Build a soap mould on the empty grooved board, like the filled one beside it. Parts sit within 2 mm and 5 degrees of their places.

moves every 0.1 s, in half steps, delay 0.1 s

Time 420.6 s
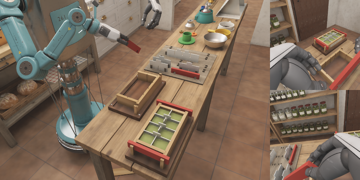C540 R477607465544567559571514431007t515535625i524556626m507558625e384615427 L504603498449581472439488578024t515473625i524433626m507433625e494560600

R428518483475474506500 L446538550503530479500
R438524482474472504500 L453544544503530477500
R445528485474472504500 L456550540503530477500
R450530488477474506500 L459556535503528479500
R454534489475474506500 L461562532503528479500
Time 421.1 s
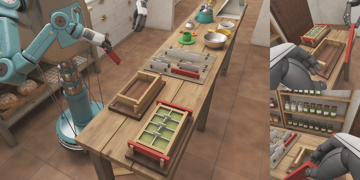C540 R458613460528582550586502448007t515535625i524556626m507558625e368610417 L491614511462591486460498592024t515473625i524433626m507433625e489562612

R458538490474472504500 L464570529501530479500
R461542491474472504500 L465576527501530477500
R461548493475474506500t504519493i497489495 L467582525503528477500e498520499
R463550492475474506500 L466588523503528477500e499524496
R466556494474474504500 L468594520501526479500e502528489
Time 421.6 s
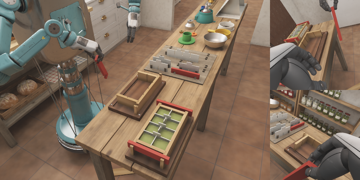C540 R446624456514593534596497471007t515535625i524556626m507558625e356606413 L482633519479598495485501599024t515473625i524433626m507433625e487568615

R466562496474474504500 L472598519502524481500
R466570496475474506500 L475600516502522483500
R466580496477474506500 L475600514501520485500
R467588498476474504500 L477600514501516487500
R467594500478476503500 L481600513500510490500
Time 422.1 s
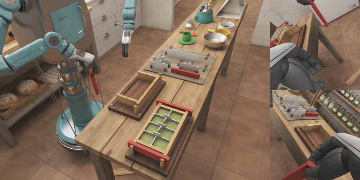C540 R437642454503599514600497495007t515536625i523557626m507558625e347604413 L475660524495600500508501600024t515473625i524433626m507433625e487578611

R470600503483482504500 L484598510501506494500
R472602505488488503500 L486594510
R472600505494494501500e480518521 L489582507
R472600505e481520523 L491566506
R475602506e484526529 L493546504
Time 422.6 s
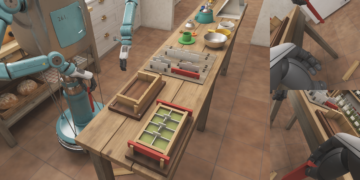C540 R428668454500600500599500511007t515536625i523557626m507558625e341608417 L471685527500600500513500599024t515473625i524433626m507433625e484592607

R478602510e488532534 L495532503
R478602510e492534537
R478602512 L500504500
R479598513
R481592513
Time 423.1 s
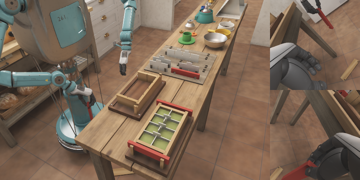C540 R422696457499600500599501511007t515536625i523557626m507558625e338617426 L469692528500600500513500599024t515473625i524433626m507433625e482597605

R482580511
R486564510
R491546506
R493530506
R497514503
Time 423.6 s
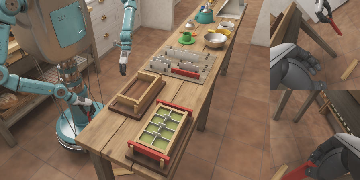C540 R418715460500600500599500511007t515536625i523557626m507558625e339624436 L469692528500600500513500599024t515473625i524433626m507433625e482597605

hold
R500500500
hold
hold
R502504500 L500504500
R502512500e500512502 L500512500e500512500
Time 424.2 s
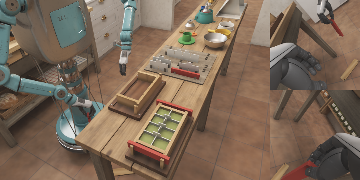C540 R417717460500600500599500510007t515536625i523557626m507558625e340625438 L469692528500600500513500599024t515473625i524433626m507433625e482597605

R500520500e497522503 L500520500e501524504
R498526500t503518494e494530501 L500528500e499534506
R500532500e497536503 L500534500e499540506
R498540500e497542505 L500540500e501546504
R500548500e499546506 L500548500e501550504
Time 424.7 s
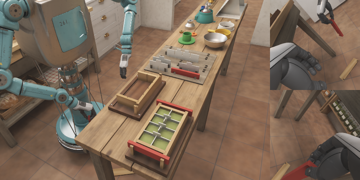C540 R417724460499600500599500510007t515535625i523557626m507558625e339631438 L469699528500600500513500599024t515473625i524433626m507433625e482604606

R500554500e504548507 L500554500e499554502
R500552500e503546505 L500552502500500502500e499552502
R500544500e499542504 L500544500e501548504
R498540500e499542502 L500540500e501546506
R499540502e498542500 L500540500e501546506
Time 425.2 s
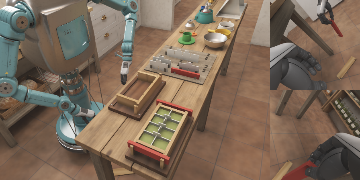C540 R417737460500600500599500510007t515535625i523557626m507558625e340643440 L469712528499600500513500599024t515473625i524433626m507433625e482618606

R500542500e500542502 L500544500e503548503
R500540500e500542502 L500540500e503546503
R500542500500500502500e500542502 L500542500e501546504
R500540500e500542502 L500540500e501546504
R500540500e498540500 L500540500e503546505
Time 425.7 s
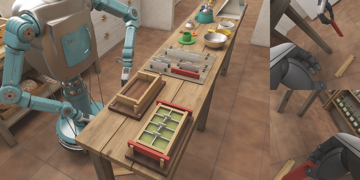C540 R417748460499600500599501510007t515535625i523557626m507558625e339654440 L469724528499600500513500599024t515473625i524433626m507433625e483630607

R500542500e498542500 L500542500e503548503
R500542500e498542500 L500542500e503548503
R500544500e500542502 L500544500e501548504
R500542500e500540502 L500542500e501548504
R500540500e499540502 L500542500e503546503
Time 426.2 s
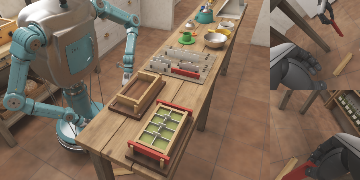C540 R417760460499600501599501510007t515535625i523557626m507558625e340665440 L469735528499600500513500599024t515473625i524433626m507433625e483643608

R500542500e500540502 L500544500e503546503
R498542500e500540502 L500542500e503546503
R500540500e499540502 L500538500e503544503
R500542500e500540502 L500540500e503546503
R500544500t502518493i499489496e500540502 L500544500e502548501
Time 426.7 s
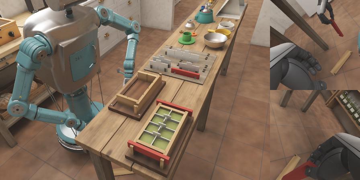C540 R417771460499600501599501510007t515535625i523557626m507558625e340676441 L469746528499600500513500599024t515473625i524433626m507433625e484655609

R500542500e501540504 L500544500e502548501
R500540502e501540504 L500542500e501546504
R500540502e501538504 L500542502e501546504
R500542500e503540503 L500542500e502546501
R500544498e503540503 L500542500e502546501
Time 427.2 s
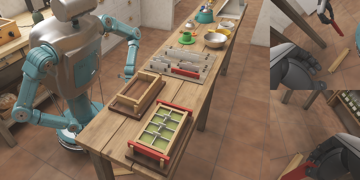C540 R417782460499600501599501510007t515535624i525556626m507558625e340687442 L469757528499600500513500599024t515473625i524433626m507433625e485667610

R500542500e501538504 L500542500e502546501
R502540500e501538504 L502540500e500544502
R502540500e503538503 L500540500e500544502
R502540500e503536503 L500540500e500544502
R502536500500500498500e501534504 L500538500e501542504
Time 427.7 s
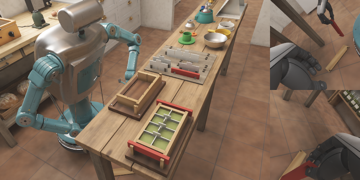C540 R417793460499600501599501510007t515535624i525556626m507558625e341697443 L469768528499600500513500599024t515473625i524433626m507433625e485679610

R502530500e497532503 L500530500e501538506
R500522500e497526503 L501522498500500498500e501530506
R500514498e499516504 L502514500e499520502
R501506498t503518494i497490497e501506504 L500506500
Re501502504
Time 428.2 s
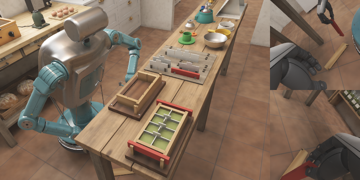C540 R417799460500600500599500510007t515535624i525556626m507558625e340704443 L470774528500600500513500599024t515473625i524433626m507433625e485688612

R500502500
hold
L500502500
R500502500
R500510500
R500522502500502498500
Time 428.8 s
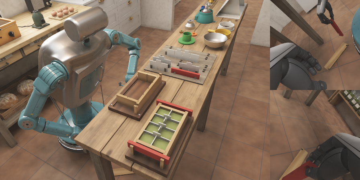C540 R418800460500600500599500510007t515535625i525556626m507558625e340705444 L470774528500600500513500599024t515473625i524433626m507433625e485688611

R500538502500504498500
R499552502501504498500
R499564502501504498500
R498570500501506498500
R500570500501506498500t504518494i497490496
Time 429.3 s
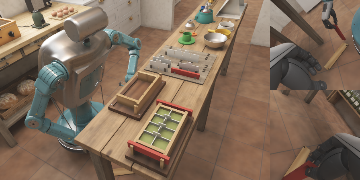C540 R418812460502600501600498507007t515535625i525556626m507558625e346709449 L470774528500600500513500599024t515473625i524433626m507433625e485688611

R500570502500506498500
R500562502500506498500
R499550502
R498534500500502500500
R498520500500502500500
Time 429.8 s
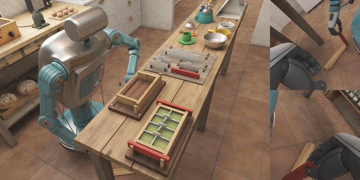C540 R418828461504600501600496503007t516535625i524556626m507558625e360717456 L470775528500600500513500599024t515473625i524433626m507433625e485688611

hold
hold
R500500500
hold
hold
R500502498502500501500
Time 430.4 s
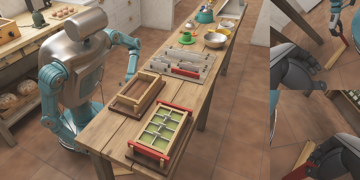C540 R418830461504600501600496502007t516535625i524556626m507558625e363718457 L470775528500600500513500599024t515473625i524433626m507433625e485688611

R501502494506500501500
R502502489506498501500
R501502487506498501500
R500502490506500501500
R500502492506500501500
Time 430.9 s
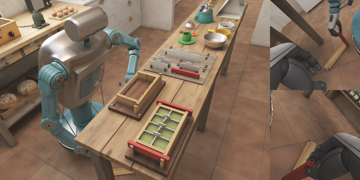C540 R418830459503600506600497502007t516535625i524556626m507558625e364718452 L470775528500600500513500599024t515473625i524433626m507433625e485688611

hold
hold
hold
hold
R501502498502498500500
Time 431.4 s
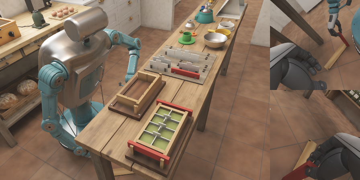C540 R418831458503600508600497502007t516535625i524556626m507558625e365718450 L469775528500600500513500599024t515473625i524433626m507433625e485688611

hold
R500502500
hold
R498504500
R500506500
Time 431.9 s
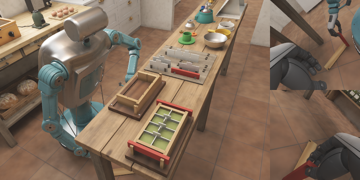C540 R418831458503600509600496503007t516535625i524556626m507558625e366718449 L469775528500600500513500599024t515473625i524433626m507433625e485688611

R500500500
hold
hold
hold
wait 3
R500500498502498500500
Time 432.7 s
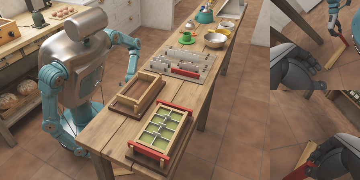C540 R418831458503600509600497503007t516535625i524556626m507558625e366718449 L469775528500600500513500599024t515473625i524433626m507433625e485688611

R499498496502496500500
R499498496502496500500
hold
hold
hold
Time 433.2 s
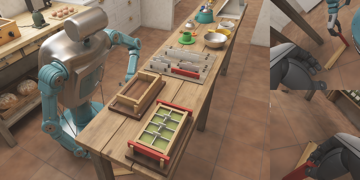C540 R418831458503599510600496505007t516535625i524556626m507558625e366718447 L470775528500600500513500599024t515473625i524433626m507433625e485688611

R500502500
hold
R500504502
hold
R500504500
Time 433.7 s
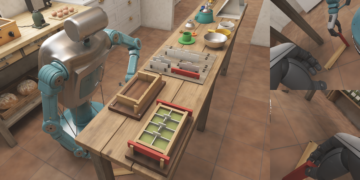C540 R418831458503599511600496505007t516535625i524556626m507558625e367718447 L470775528500600500513500599024t515473625i524433626m507433625e485688611

R500504500
hold
R500504502
hold
hold
